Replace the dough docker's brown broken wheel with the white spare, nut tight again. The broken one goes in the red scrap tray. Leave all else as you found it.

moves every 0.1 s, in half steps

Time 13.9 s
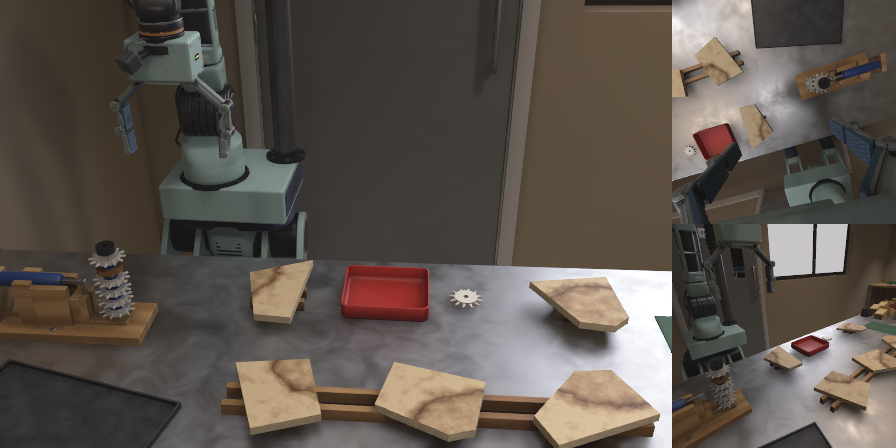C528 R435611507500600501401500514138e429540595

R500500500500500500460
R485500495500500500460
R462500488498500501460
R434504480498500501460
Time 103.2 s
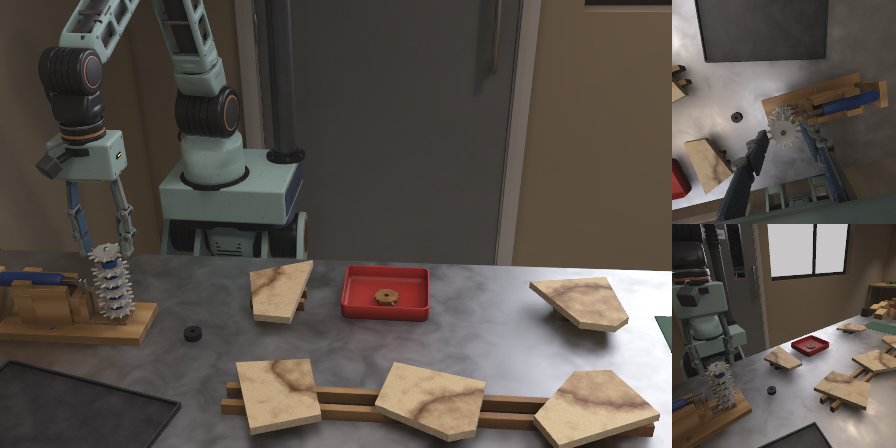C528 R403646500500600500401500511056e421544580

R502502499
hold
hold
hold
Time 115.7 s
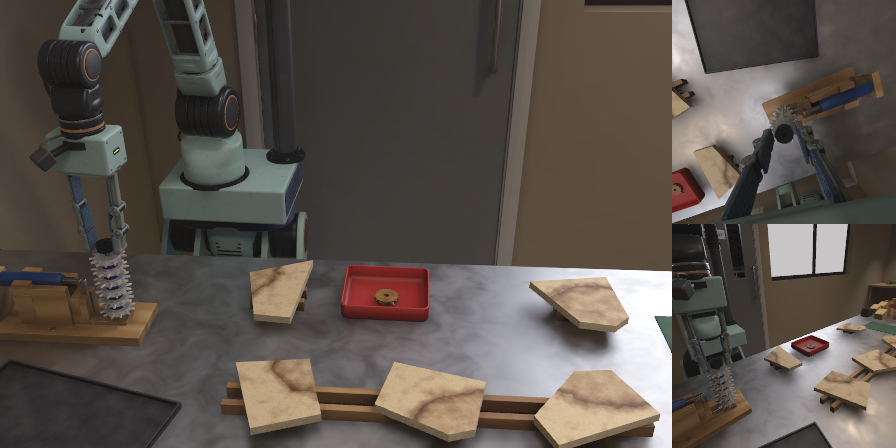C528 R403643499500600500401500512038e422544580

R500500500501394502500
R498500501501392502500
R500500500500394500500
R500500500502394499500
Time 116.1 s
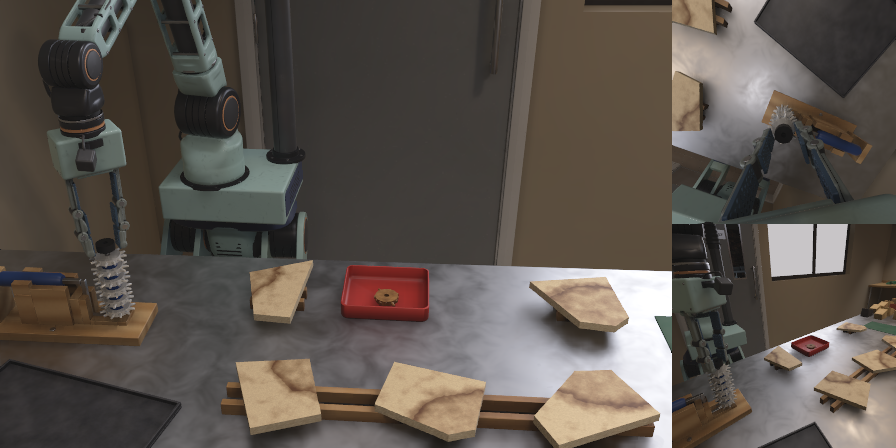C528 R403643499500600500421500438038e420544581

R500500500501394502500
R500502500501394502500
R500500500501394502500e485500502
R500500500500396500500
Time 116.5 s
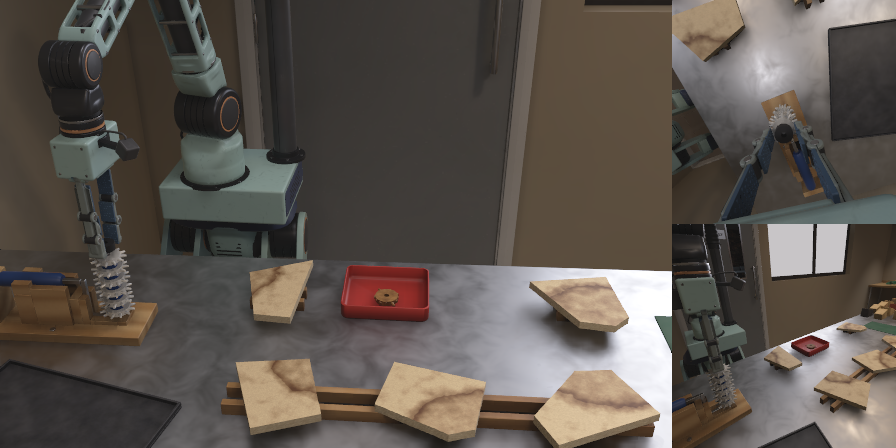C528 R403643499500600500489500401038e418544581

R500500500500394500500
R500500500500396500500
R500500500501394502500
R500500500501402502500
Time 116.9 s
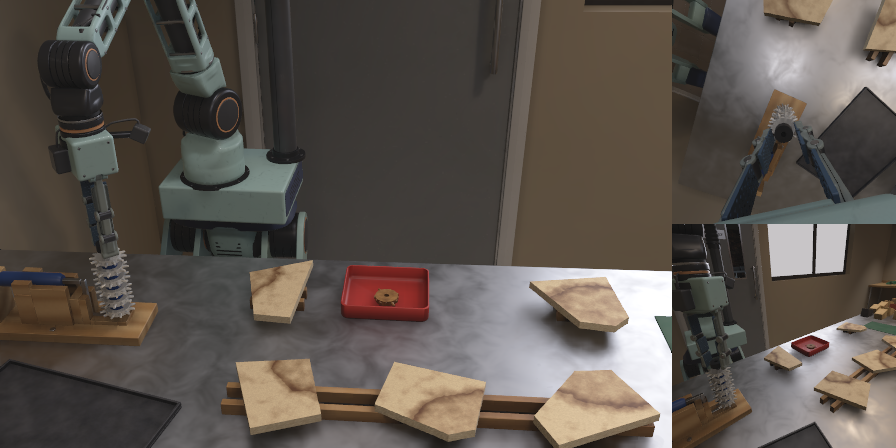C528 R403643499500600500563500422038e416544581

R500500500500438500500
hold
R500500500
R500500500500500500462
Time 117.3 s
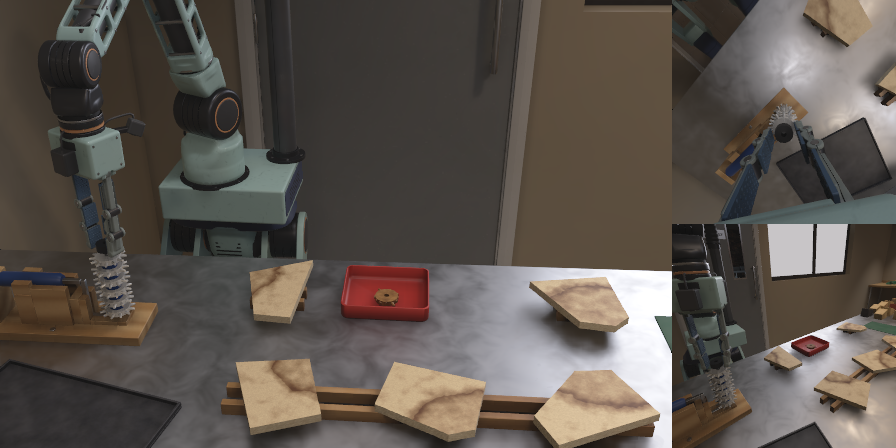C528 R403643499500600500582500442038e415544582

hold
hold
hold
hold
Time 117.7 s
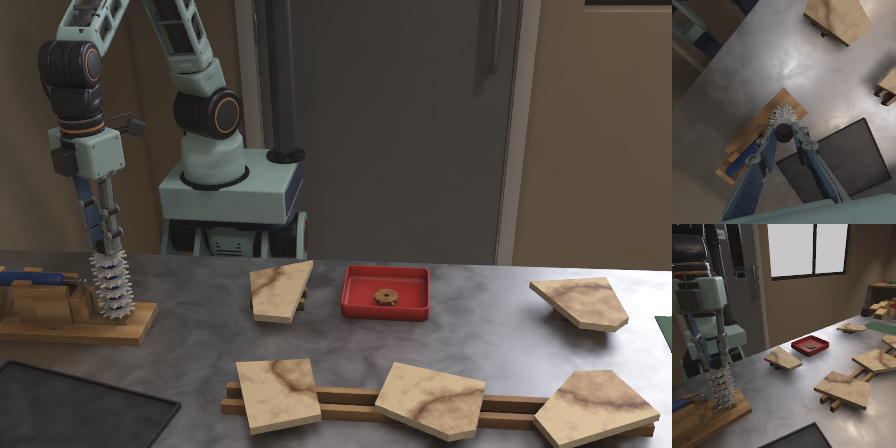C528 R403643499500600500582500442027e415544582

hold
R500500500500508500500
R500500500500544500500
R500500500500584500500
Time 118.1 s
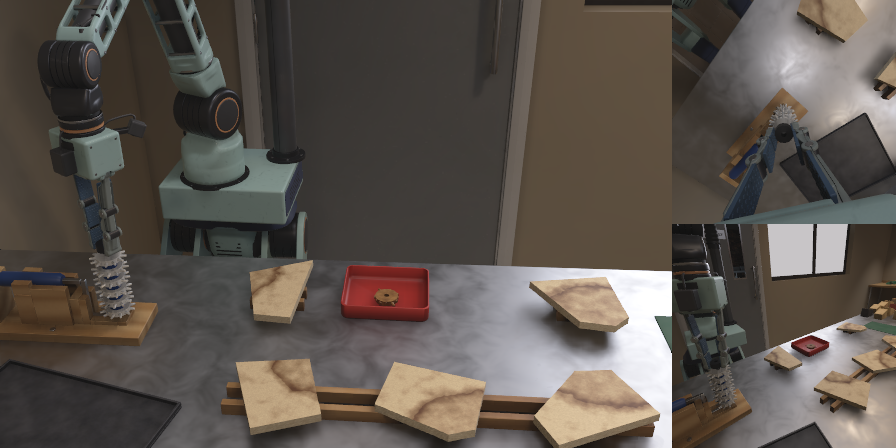C528 R403643499500600500573500432027e416544581

R500500500500602500500
R500500500499606498500
R500500500499608498500
R502500499500608500500
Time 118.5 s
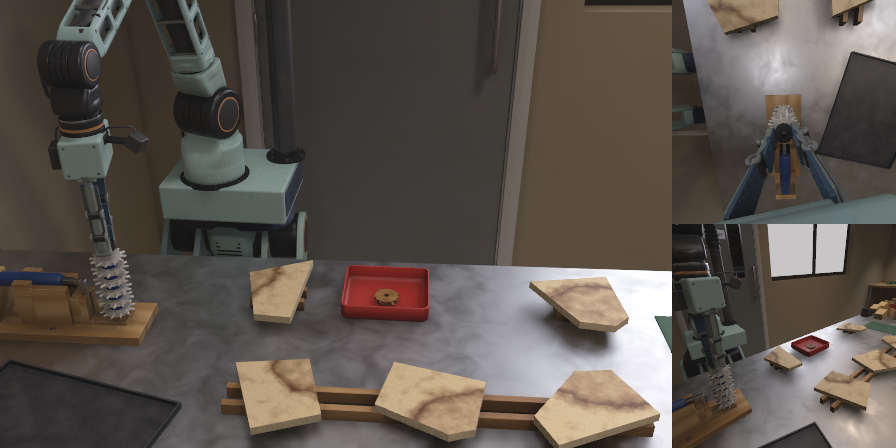C528 R403643499500600500504500400027e418544581

R502500499500606500500
R500500500499606498500
R500500500497606499500
R502500499498604501500
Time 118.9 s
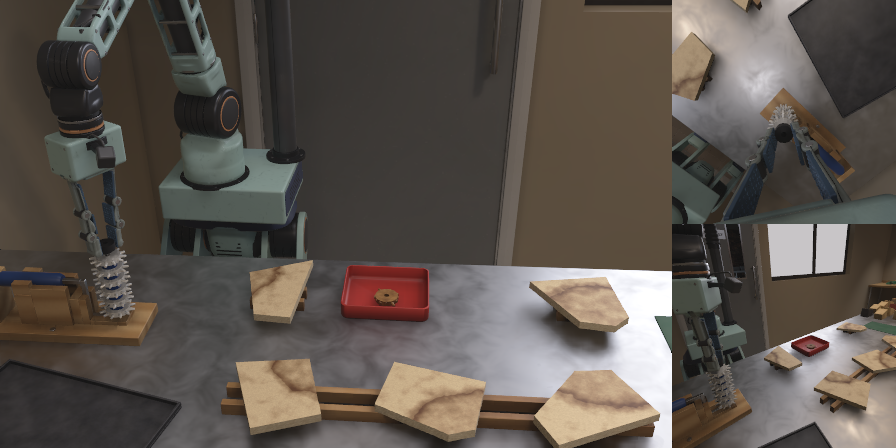C528 R403644499500600500432500427027e419544581

R501500497499606498500
R499500498497606499500
R500500500497606499500
R500500500498606501500
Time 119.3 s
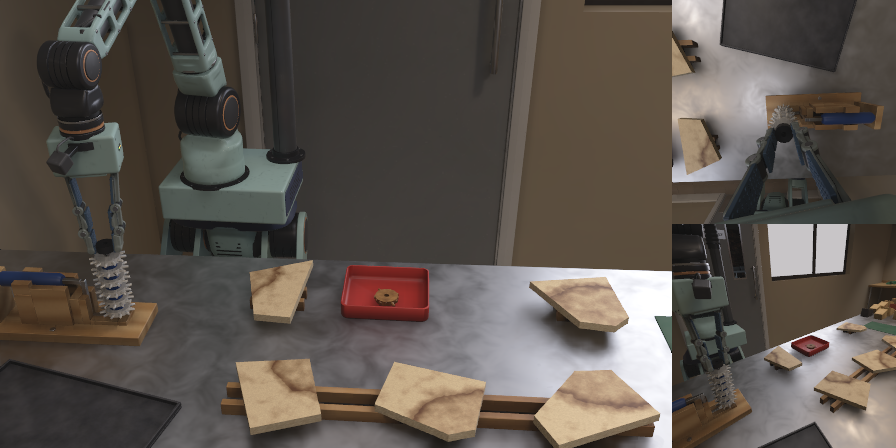C528 R403644499500600500400500497027e421544580

R499500498498606501500
R499500498497606499500
R500500500498606501500
R500500500498606501500
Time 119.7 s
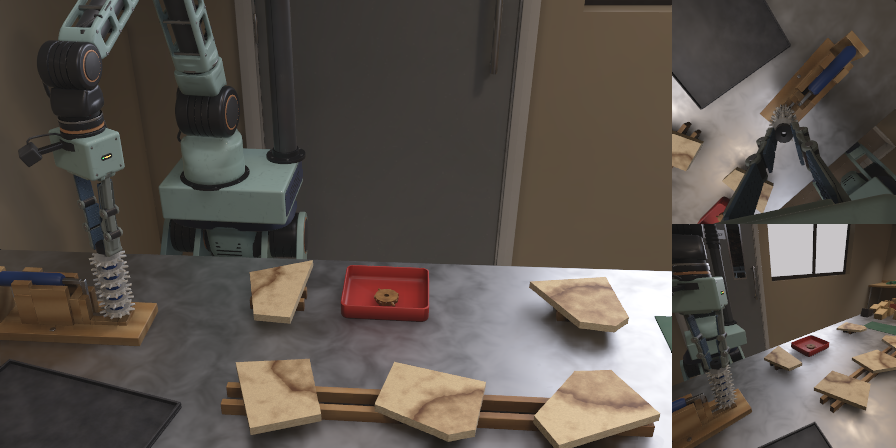C528 R403644499500600500428500569027e422544580

R500500500497606499500
R500500500499606498500
R499500498500608500500
R499500498500606500500
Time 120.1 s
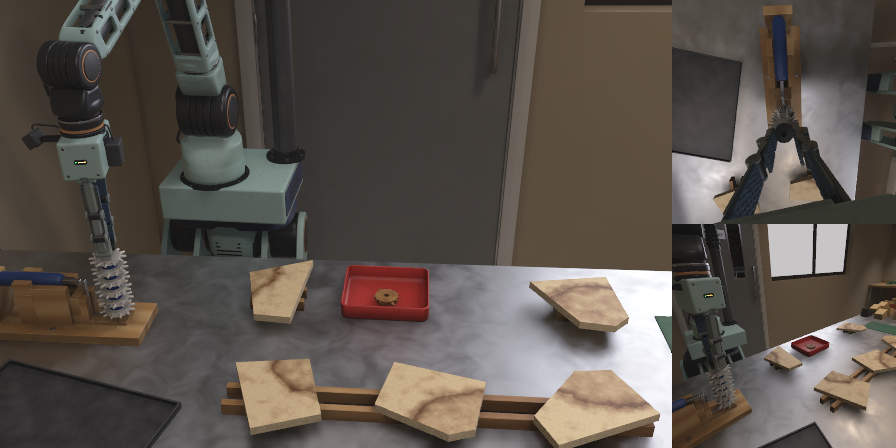C528 R403644499500600500489500599027e424544579

R500500500497606499500
R500500500498606501500
R500500500500606500500
R500502500499606498500
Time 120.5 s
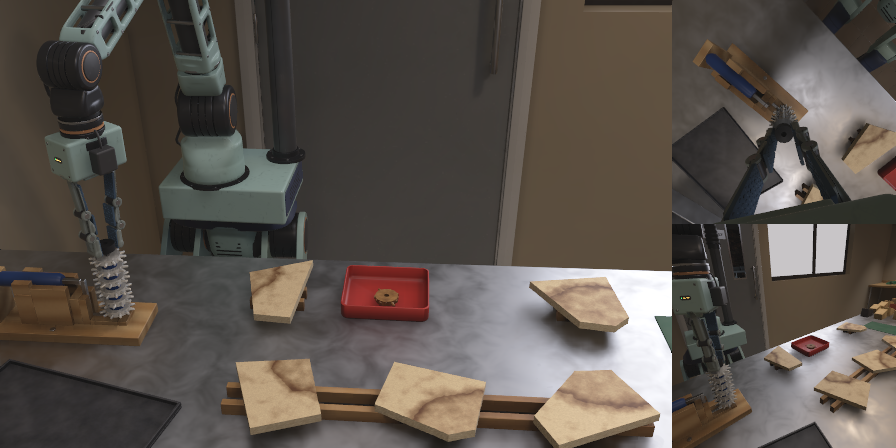C528 R403644499500600500570500571027e425544579

R500502500498606501500
R500502500500600500500
R500500500500570500500
R500500500500540500511
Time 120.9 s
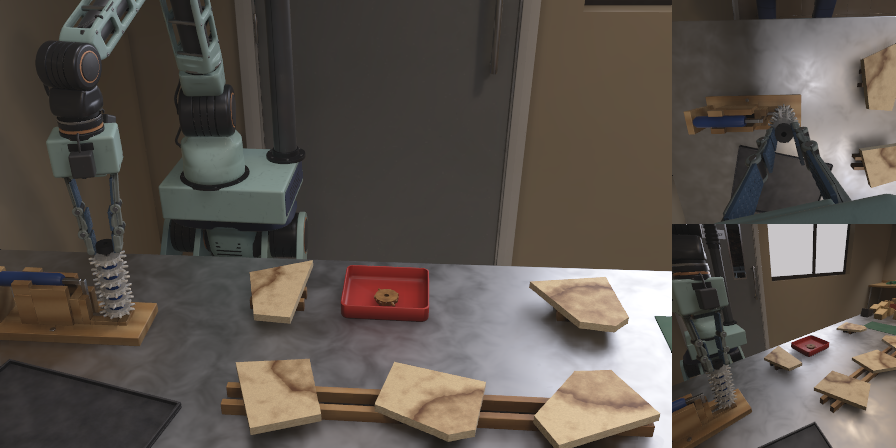C528 R403644499500600500599500511027e427544579

R500500500500518500500
hold
hold
hold
hold
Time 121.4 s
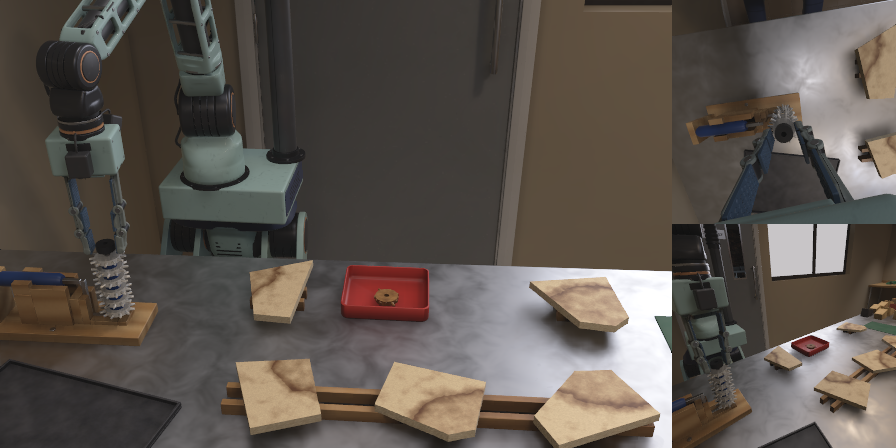C528 R403644499500600500600500503038e427544578

R500500500498456501500
R500500500498412501500
R500500500500394500500
R500500500501394502500
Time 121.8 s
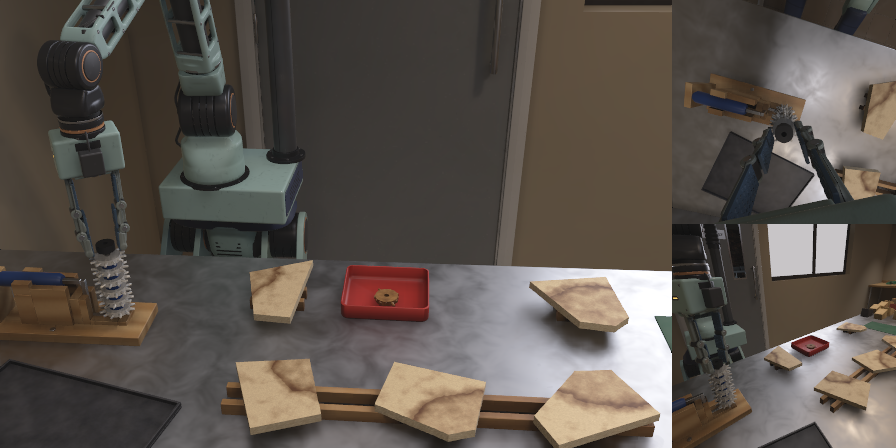C528 R403644499500600500586500551038e426544579

R500500500501394502500
R501500502501394502500
R500500500500394500500
R500500500500394500500
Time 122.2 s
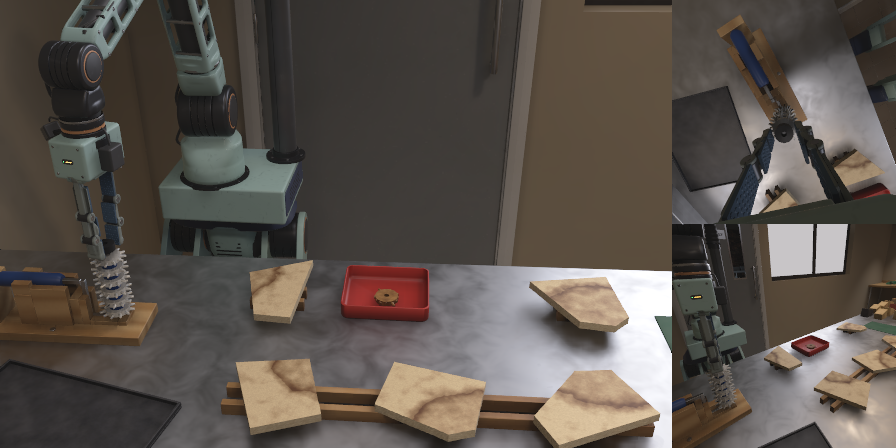C528 R403644499500600500532500595038e425544580

R500500500500396500500
R500500500501394502500
R500500500501396502500
R500500500501394502500
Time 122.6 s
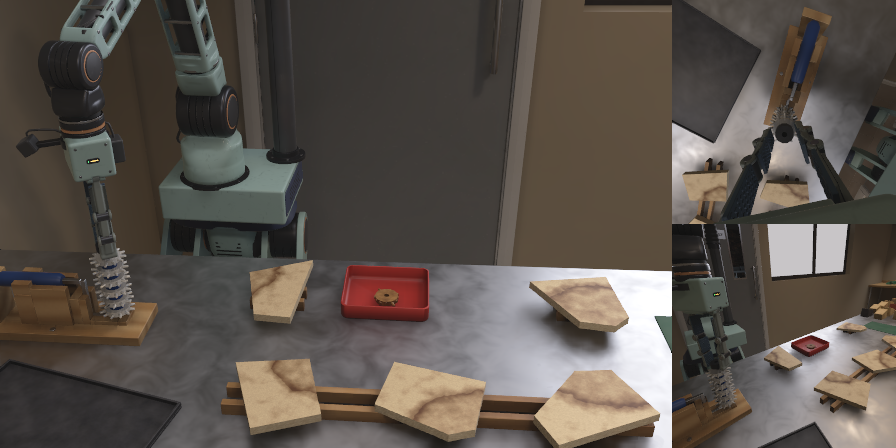C528 R403644499500600500448500585038e423544580

R500500500500394500500
R500500500500394500500
R500500500501396502500
R500500500501394502500
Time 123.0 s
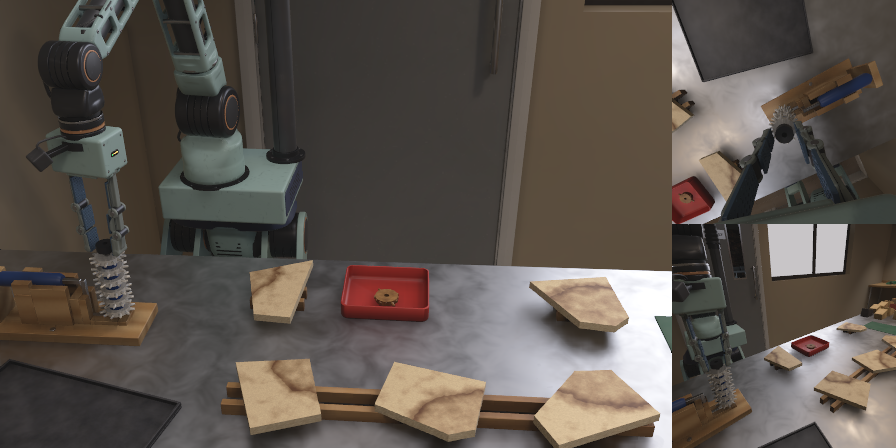C528 R403644499500600500403500523038e422544580

R500500500501396502500
R498500501501396502500
R500500500500394500500
R500500500502394499500
